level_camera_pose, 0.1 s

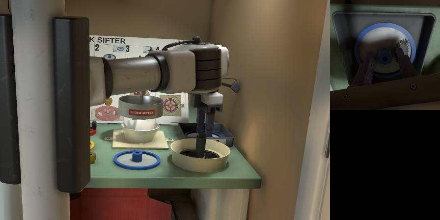R 134 335 1094, 2 100 1, 35 0 -94, 42. Base. Camera 1221, 1 25 97, 100 -6 0
R534584524502600501535500406042 B500500500

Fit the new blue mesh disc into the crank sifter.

R533580523502600501535501406042
